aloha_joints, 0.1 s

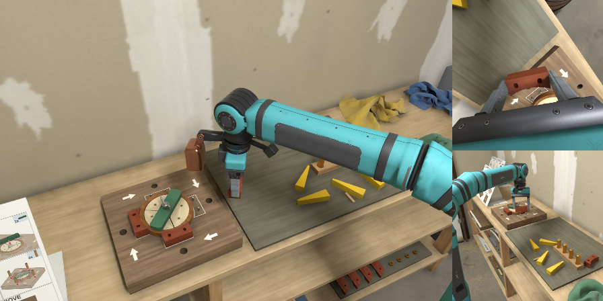R joints -50 -2 96 0 86 -27, 438 440 1018, 0 0 -100, -97 23 0, 75. Camera -212 538 1710, 74 -8 -67, -11 -99 -1
[-0.865, -0.030, 1.669, -0.005, 1.502, -0.469, 0.68]

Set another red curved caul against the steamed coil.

[-0.919, 0.089, 1.539, -0.005, 1.512, -0.807, 0.59]
